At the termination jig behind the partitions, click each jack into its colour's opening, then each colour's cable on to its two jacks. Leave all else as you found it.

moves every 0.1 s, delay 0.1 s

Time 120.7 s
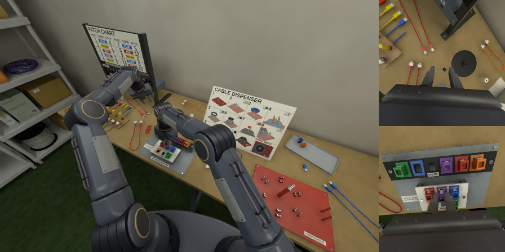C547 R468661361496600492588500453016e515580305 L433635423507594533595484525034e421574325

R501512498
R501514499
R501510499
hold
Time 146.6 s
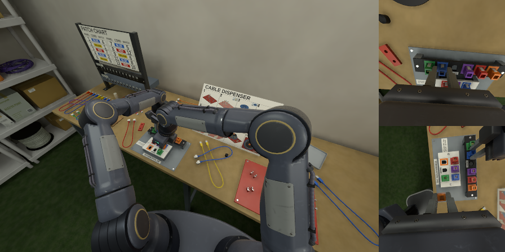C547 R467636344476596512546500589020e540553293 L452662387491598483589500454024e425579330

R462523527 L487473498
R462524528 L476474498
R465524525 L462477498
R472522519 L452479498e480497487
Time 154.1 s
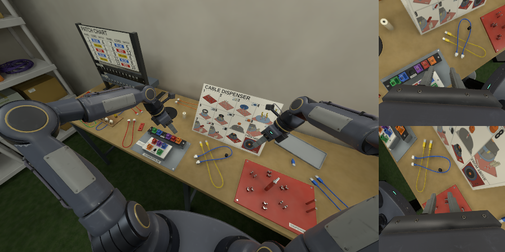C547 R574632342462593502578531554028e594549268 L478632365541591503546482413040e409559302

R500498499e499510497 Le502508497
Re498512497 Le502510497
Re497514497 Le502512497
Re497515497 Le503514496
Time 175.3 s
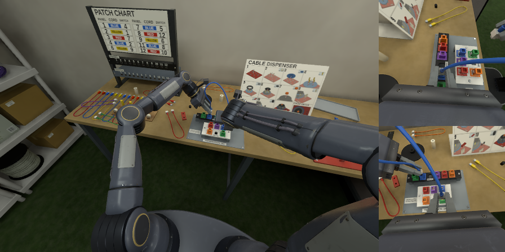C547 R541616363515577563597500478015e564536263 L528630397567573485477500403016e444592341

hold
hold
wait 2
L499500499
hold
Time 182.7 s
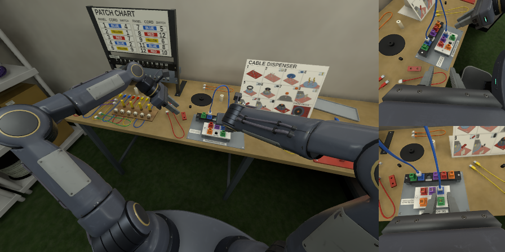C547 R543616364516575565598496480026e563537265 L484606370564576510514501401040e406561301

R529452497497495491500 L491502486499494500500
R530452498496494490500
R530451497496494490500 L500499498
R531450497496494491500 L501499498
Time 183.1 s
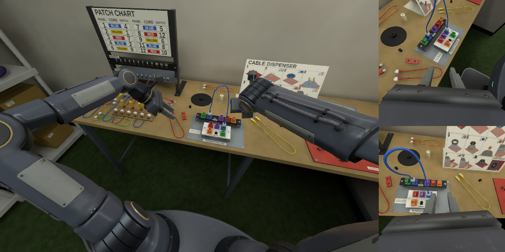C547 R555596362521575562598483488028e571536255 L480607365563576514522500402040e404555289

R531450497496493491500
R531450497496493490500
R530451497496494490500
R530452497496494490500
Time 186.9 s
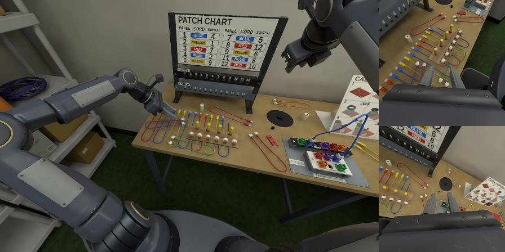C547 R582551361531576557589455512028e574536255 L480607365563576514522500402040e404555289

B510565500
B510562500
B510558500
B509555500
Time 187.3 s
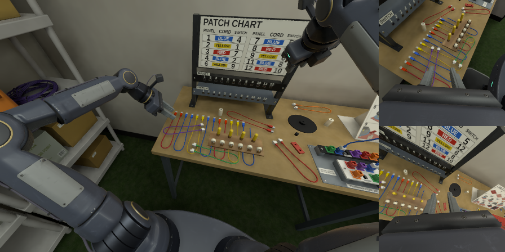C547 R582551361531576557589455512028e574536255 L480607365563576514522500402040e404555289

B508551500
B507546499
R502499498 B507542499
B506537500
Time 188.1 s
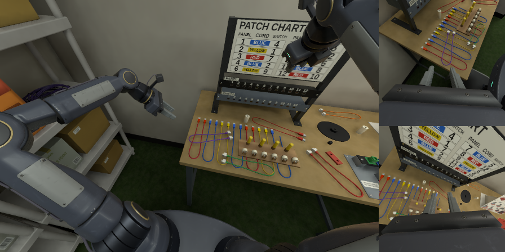C547 R582551361531576557589455512028e574536255 L480607365563576514522500402040e404555289

B501509500
hold
L501499498
hold
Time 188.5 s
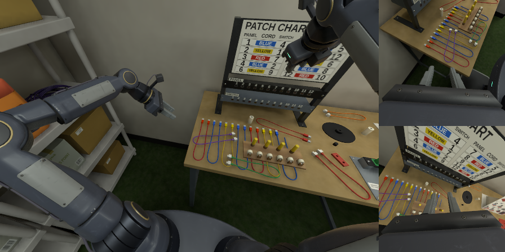C547 R582551361531576557589455511028e574536255 L480607365563576514522500402040e404555289

hold
hold
hold
hold
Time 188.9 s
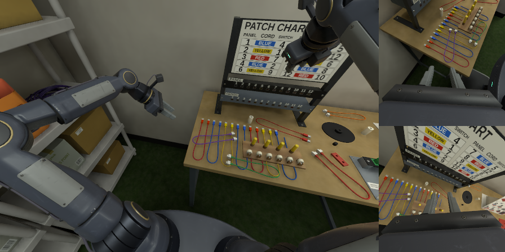C547 R582551361531576557589455512028e574536255 L480607365563576514522500402040e404555289

R498506499498498497500
R495514501496494492500
R491527503492489486500
R487537504488485481500
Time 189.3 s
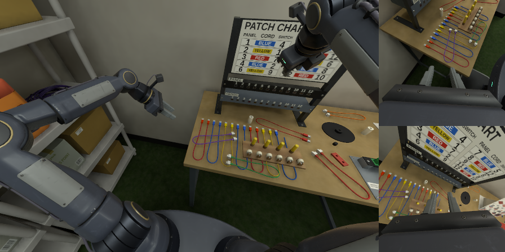C547 R581556362533576556584449519028e574536255 L480607365563576514522500402040e404555289

R484544505485483478500
R483548505483482477500
R483549505482481477500
R483548505481481477500
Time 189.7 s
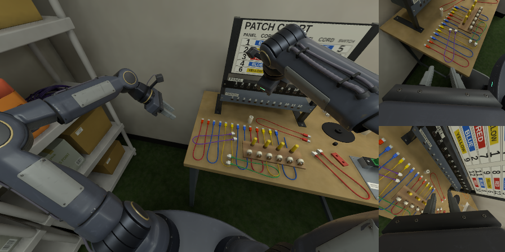C547 R574576364545575548555434551028e571537260 L480607365563576514522500402040e404555289

R483547505480482479500
R483549505478482480500
R483549505477482480500
R483548505477482481500
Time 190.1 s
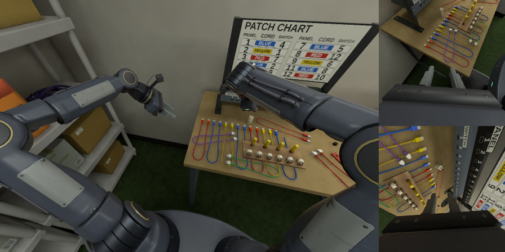C547 R567597367557572539516443581028e565539271 L480607365563576514522500402040e404555289

R483547505477483482500
R483548504476483482500
R484547504476484484500
R486544504478486487500
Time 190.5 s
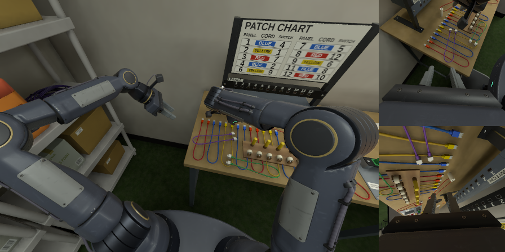C547 R559617369567568531481475595028e555546285 L480607365563576514522500402040e404555289

R490540503483490490500
R494536501489494494500
R498528500
R500522499499499500500
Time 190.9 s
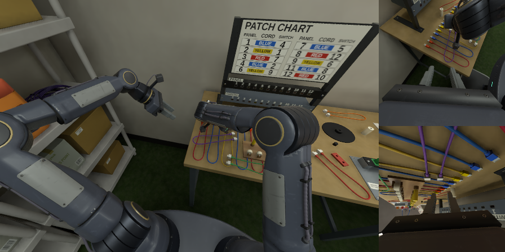C547 R555634370572565525468500595028e547555297 L480607365563576514522500402040e404555289

R500515499
R500508499
R500503499
hold
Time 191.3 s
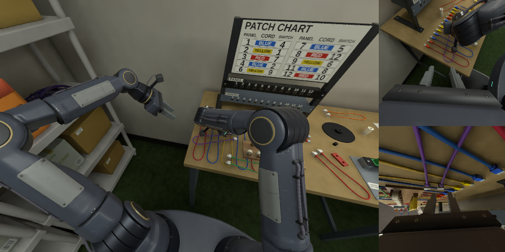C547 R555640371572565525467501594028e546558300 L480607365563576514522500402040e404555289

R501499499
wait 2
R501501499500501500500
R502503499
R503507499501502500500
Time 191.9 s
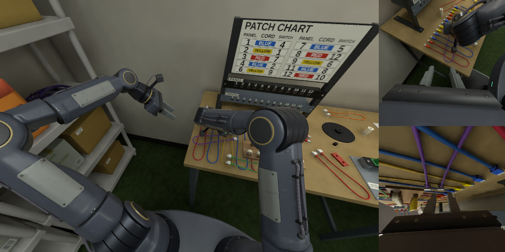C547 R555641371572565524468501595028e545558300 L480607365563576514522500402040e404555289

R503510499501502500500
R502512499
R501511499
R501508499
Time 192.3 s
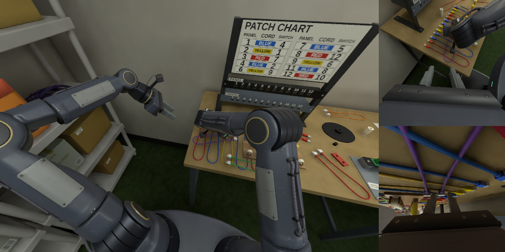C547 R556645371573565523469500595028e545561302 L480607365563576514522500402040e404555289

R501504499
hold
R501500499500501500500
R501499499500501500472
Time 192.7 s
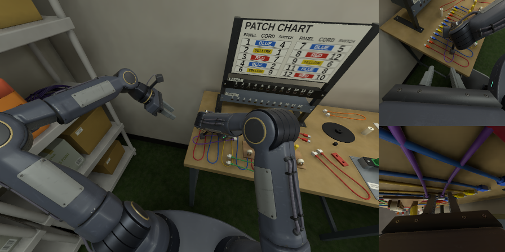C547 R556647371573564523470500595028e544562303 L480607365563576514522500402040e404555289

hold
hold
hold
hold
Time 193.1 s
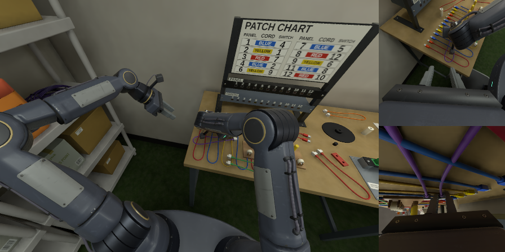C547 R556647371573564523470500596016e544562303 L480607365563576514522500402040e404555289

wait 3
R500495499500500501500 L501501498501504500500
R500488498499500503500 L502503498503510500500
R499477498498500505500 L503505498505519500500
R499469499498500508500 L504508498508526500500
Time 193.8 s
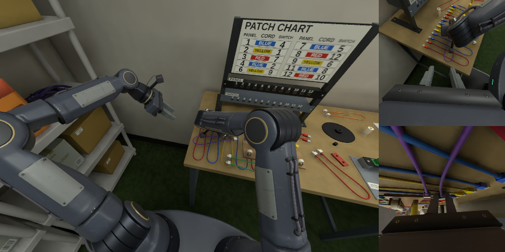C547 R556645371572566522470500595016e545561302 L480608365564576511515502401040e403557291

R498463499498499513500 L504510497509531498500
R498458498498499518500 L504510497510533497500
R496453498498498524500 L504510497510532495500
R494450499497498530500 L504509497509530494500
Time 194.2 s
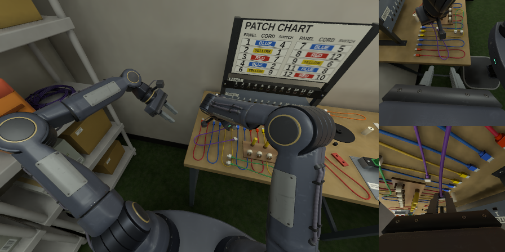C547 R555630370559578521469498595016e554553294 L482612364566574492473514405040e399569303

R493448498497498533500 L503507497507524494500
R491446498498498535500 L503505498505517495500
R489446497499498535500 L502502498503509498500
R487447497499498535500
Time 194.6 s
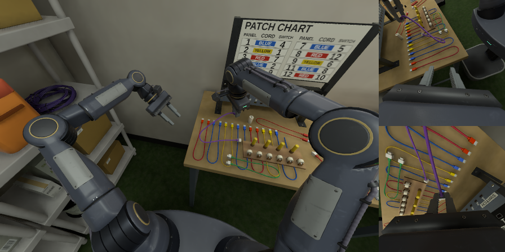C547 R551608370516597518470487595016e569548286 L483615364567570476443528423040e399580313

R480449494500501535500
R472455492500506533500
R465464488498513528500
R461471486495518525500
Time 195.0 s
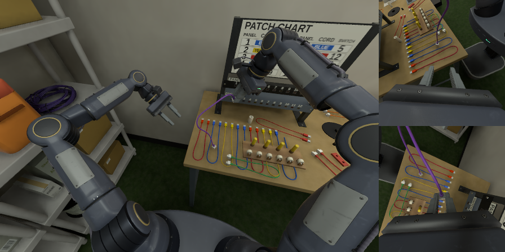C547 R542587368468593519482475595016e578548282 L483615364566571474441528425040e400580314

R461474485490519522500 L505500497
R466474488486518520500 L512502494
R474477492486514516500 L523504490
R483483494489509511500 L531506487
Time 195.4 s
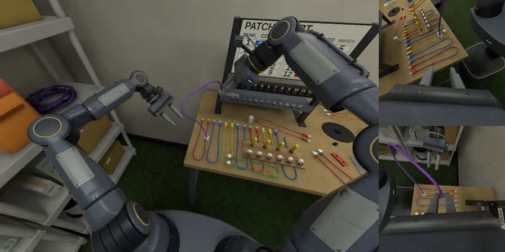C547 R526574363444581519516488598016e579546278 L485616363566570475441528425040e400580314

R491490496494505507500 L533506486e508502509
L528505488
L519503491
L509501495
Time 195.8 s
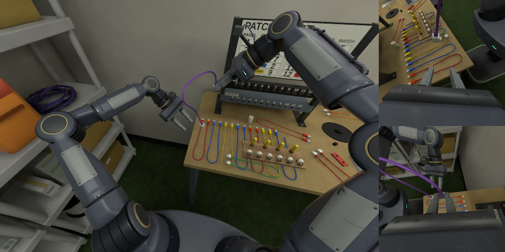C547 R521570361437576516525500597016e578546279 L498619358566571474441528425040e404580318

L503500498
hold
hold
hold
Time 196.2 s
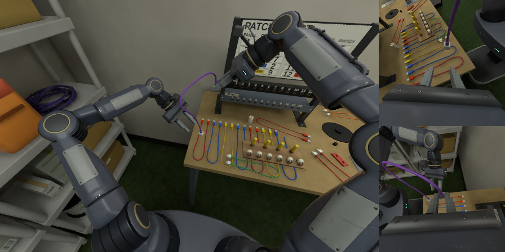C547 R521570361437576516525500597016e578546279 L500619357566571475441528425040e404580318

hold
hold
hold
hold
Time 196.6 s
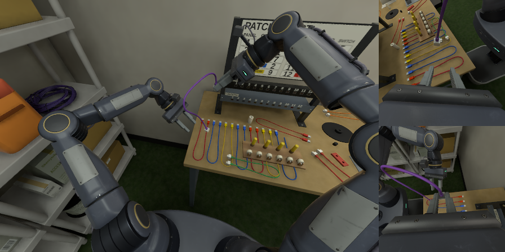C547 R522570361437576516525500597016e578546279 L500619357566570475441528425040e404580318

hold
hold
hold
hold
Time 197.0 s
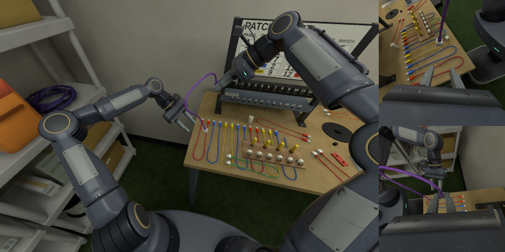C547 R522570361437576516525500597016e578546279 L500619357566570475441528425040e404580318

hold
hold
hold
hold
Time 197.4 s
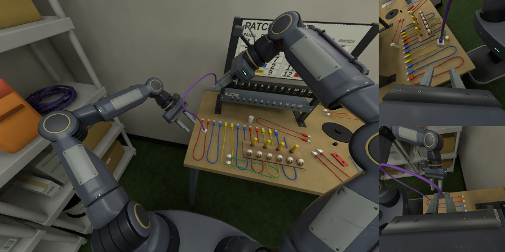C547 R522570361437576516525500597016e578546279 L500619357566570475441528425040e404580318

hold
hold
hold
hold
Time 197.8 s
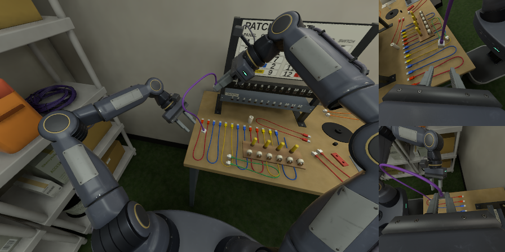C547 R522570361437576516525500597016e578546279 L500619357566570475441528425040e404580318

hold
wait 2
L504496496501500501500
L508492492502500503500
L512488489503499505500
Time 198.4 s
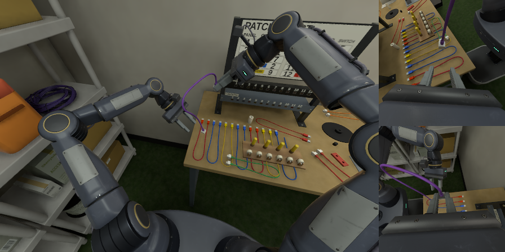C547 R522570361437576516525500597016e578546279 L501619357566571475441528425040e405579318

L514487488503499505500
L511490490502499504500
R500499499 L506494494
L502497497
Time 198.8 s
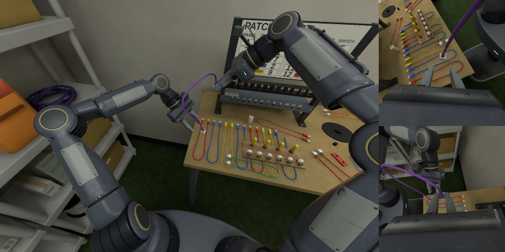C547 R521570361437576516525500597016e578546279 L506614353561576478440527425040e408573317

hold
hold
hold
L501500498500499500500
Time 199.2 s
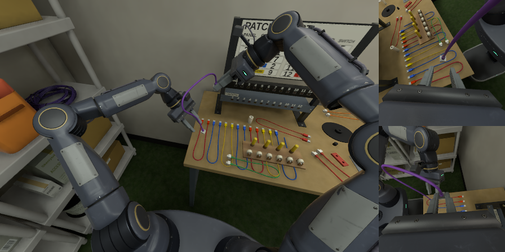C547 R521570361437576516525500597016e578546279 L506614352561576478440527425040e409572316

L503501497501497499500
L506501494502493498500
L508501491503492498490
L511501489502493498500
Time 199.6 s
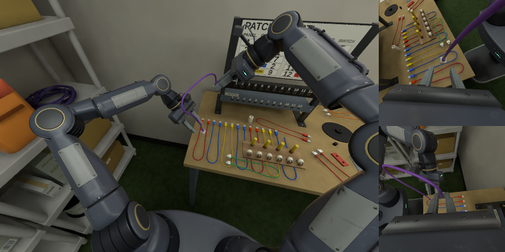C547 R521570361437576516525500597016e578546279 L508614351563576482444529422040e408571314

L513501490501496498500
L512500492501498499500
L509500494
L506499495
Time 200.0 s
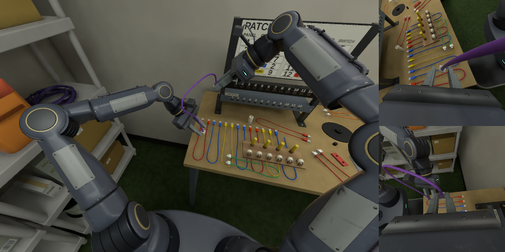C547 R521570362437576516525500597016e578546279 L512615348566574489450532419030e408568312

hold
hold
L500500499500500500470
hold
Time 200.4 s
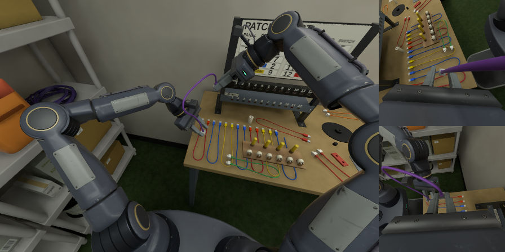C547 R521570362437576516525500597016e578546279 L514615347566575489450532419030e409567312

hold
L500499499
hold
hold
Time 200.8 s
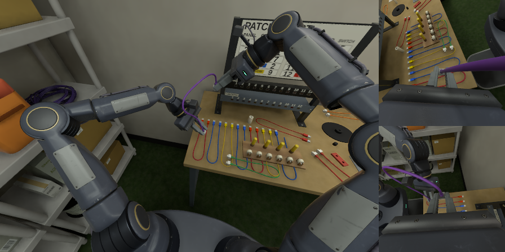C547 R521570362437576516525500597016e578546279 L514615347566575489450532419016e409567312

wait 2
B500499500
B499495500
B498489500
B497483500
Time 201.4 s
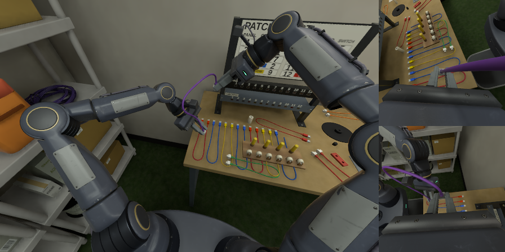C547 R522570361437576516525500597016e578546278 L514615347566574489450532419016e409567312

B497478500
B496473500
B495467501
B494462501
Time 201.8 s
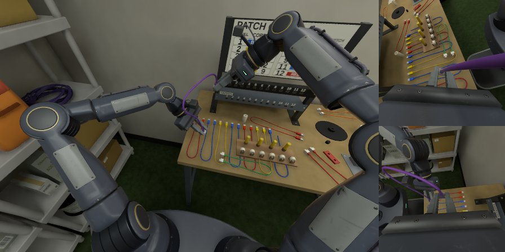C547 R522570361437576516525500597016e578546278 L514615346566575489450532419016e409567312

B494457500
B493453500
B492449500
B492444500
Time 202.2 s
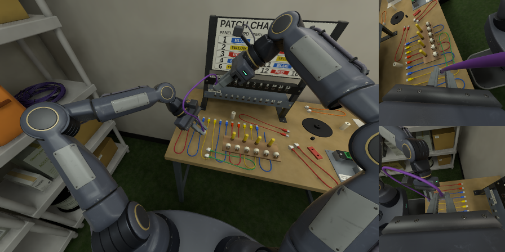C547 R522570361437576516525500597016e578546279 L514615347566575489450532419016e409567312

B491441500
B491437501
B490434501
B490433500
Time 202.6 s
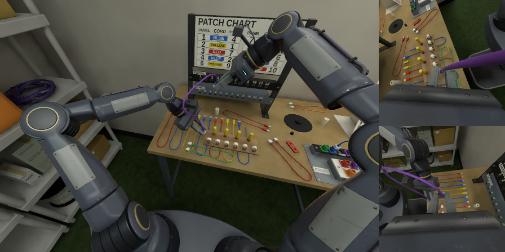C547 R522570361437576516525500597016e578546279 L514615347566574489450532419016e409567312

B489429500
B489428501
B489427501
B489425500
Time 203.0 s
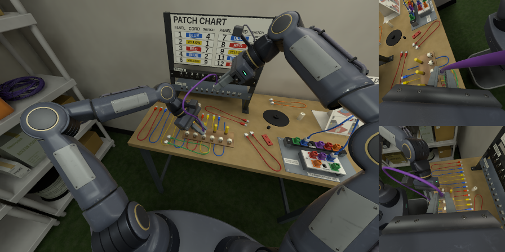C547 R521570362437576516525500597016e578546279 L514615347566575489450532419016e408567312

B489425500
B489425500
B489425501
B489428501
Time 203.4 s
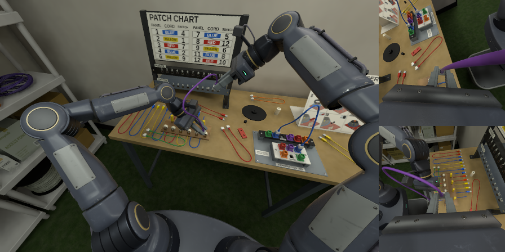C547 R521570361437576516525500597016e578546279 L514615347566575489450532419016e409567312

B489428501
B489430500
B490431500
B490436500
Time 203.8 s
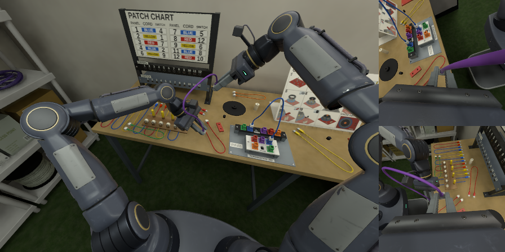C547 R521570361437576516525500597016e578546279 L514615347566575489450532419016e409567312

B491439500
B491442501
B492444501
B492450500
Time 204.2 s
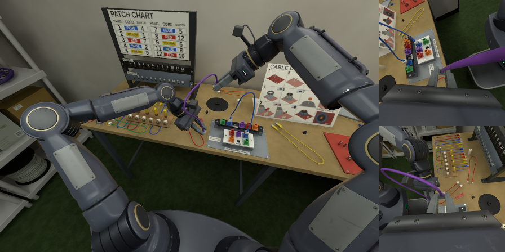C547 R521570361437576516525500597016e578546279 L514615347566575489450532419016e409567312

B493454500
B494458500
B495462500
B495468500
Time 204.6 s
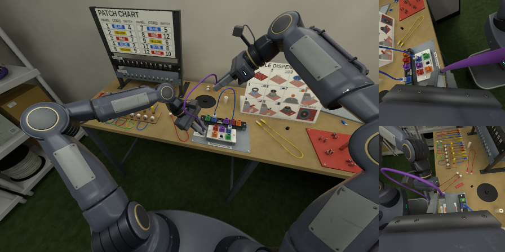C547 R521570362437576516525500597016e578546279 L514615347566575489450532419016e409567312

B496473501
B497480500
B498484500
B498490500
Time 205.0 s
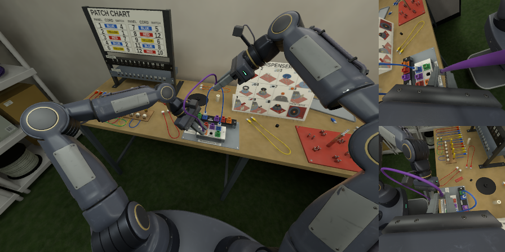C547 R521570362437576516525500597016e578546279 L514615347566575489450532419016e408567312

hold
hold
hold
hold
